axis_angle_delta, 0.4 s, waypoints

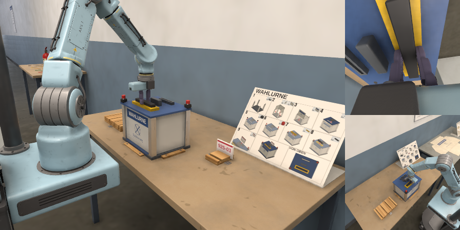R 459 182 1019, 0 0 -100, -100 1 0, 21. Camera -97 -738 1297, 58 76 -31, 80 -60 1

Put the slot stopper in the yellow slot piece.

position: 0.0 0.0 -0.1; gripper: 3.6
